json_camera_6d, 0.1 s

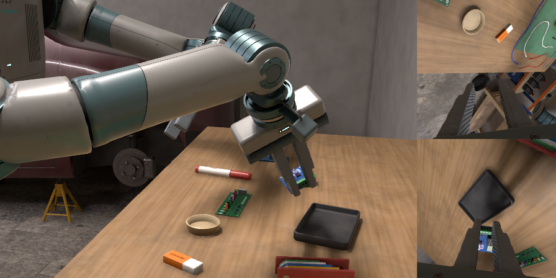R 153 71 770, 36 66 66, -88 47 1, 19. L -54 -21 830, -41 81 -43, 42 -25 -87, 39. Camera 1202, 1 -97 -25
{"right": {"position": [0.153, 0.071, 0.770], "rotation": [0.305, 0.590, -0.748, -0.881, 0.472, 0.013], "gripper": 0.019}, "left": {"position": [-0.054, -0.021, 0.830], "rotation": [0.812, 0.535, 0.234, 0.417, -0.250, -0.874], "gripper": 0.039}}

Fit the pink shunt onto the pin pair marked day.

{"right": {"position": [0.179, 0.087, 0.773], "rotation": [0.061, 0.636, -0.769, -0.965, 0.234, 0.117], "gripper": 0.000}, "left": {"position": [-0.054, -0.021, 0.830], "rotation": [0.812, 0.535, 0.234, 0.417, -0.250, -0.874], "gripper": 0.039}}
